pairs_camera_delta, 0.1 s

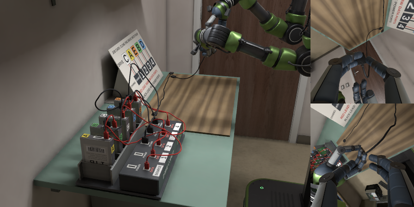R 251 -298 1505, -32 92 22, 71 7 70, 31, tips 0 -25 145, 12 23 146, -12 23 146. L 219 -236 1518, 14 28 95, -72 -63 29, 12, tips 0 16 145, 12 -8 146, -12 -17 146. Base. Camera 690, -2 -90 -43

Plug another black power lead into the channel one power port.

R: position x=+0 y=+0 z=+0 rotation rx=-0.1 ry=-0.1 rz=+0.1 grip=+1 thumb thumb_x=+0 thumb_y=+0 thumb_z=+0 index index_x=+0 index_y=+1 index_z=+0 middle middle_x=+0 middle_y=+1 middle_z=+0 | L: position x=+0 y=+0 z=+0 rotation rx=+0.3 ry=+0.2 rz=-0.1 grip=-12 thumb thumb_x=+0 thumb_y=-6 thumb_z=-2 index index_x=+0 index_y=+0 index_z=+0 middle middle_x=+0 middle_y=+12 middle_z=-4 | base forward=+0 left=+0 turn_left=+0.0
